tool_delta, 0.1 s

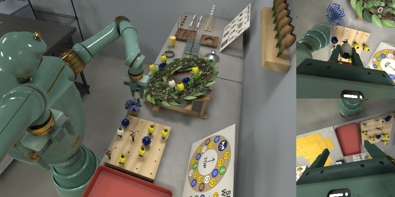R -273 539 285, 0 100 0, 35 0 94, 110. L -60 722 671, 1 100 -1, 94 -1 -34, 33. Base. Camera 971, -1 75 67, 100 1 0

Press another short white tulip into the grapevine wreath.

R500500500500500500500 L542486481494501500494 B500500500
